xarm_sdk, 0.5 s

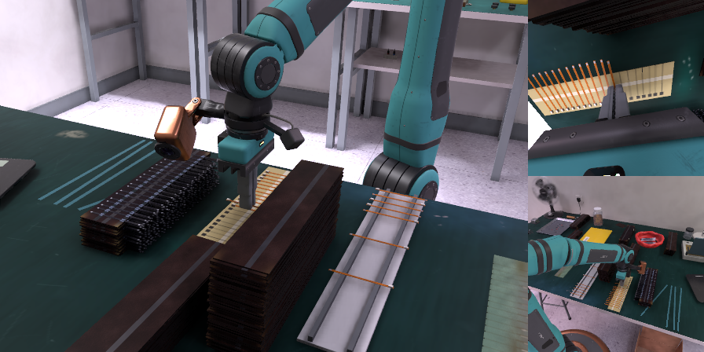R 475 -201 29, 0 0 -100, 100 -3 0, 2. Camera 1165 100 470, -82 -33 -47, -37 93 1
arm.set_servo_cartesian([474.5, -201.0, 29.2, -179.9, 0.1, 88.3])
arm.set_gripper_position(16)

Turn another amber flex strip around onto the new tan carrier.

arm.set_servo_cartesian([472.7, -199.0, 15.5, -180.0, -0.2, 86.6])
arm.set_gripper_position(1)
